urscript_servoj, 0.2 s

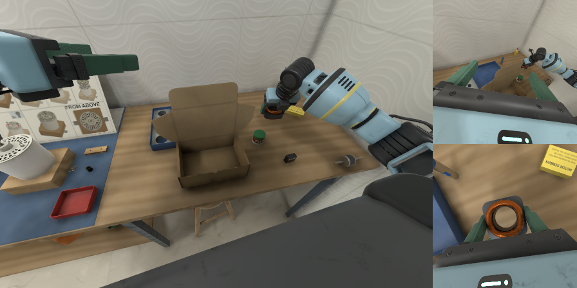R joints 84 50 -50 88 54 -87 42, 623 -401 918, 37 -11 -92, -27 -96 1, 76. L joints 88 30 -27 131 -121 79 30, 487 73 1227, 65 -70 -29, -72 -69 4, 110. Torso joints 421. Base. Camera 181 -22 1325, 62 -18 -76, -28 -96 0
servoj([1.4645, 0.8803, -0.8767, 1.5275, 0.9397, -1.5116, 0.7328]) # right
rq_move(79) # right
servoj([1.5370, 0.5295, -0.4725, 2.2825, -2.1147, 1.3818, 0.5272]) # left
rq_move(0) # left
set_torso([0.421])
set_base([0.000, 0.000, 0.0000])

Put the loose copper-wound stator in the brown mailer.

servoj([1.4013, 0.9740, -0.8477, 1.7748, 0.9773, -1.5819, 0.8343]) # right
rq_move(102) # right
servoj([1.5368, 0.5305, -0.4720, 2.2846, -2.1151, 1.3832, 0.5290]) # left
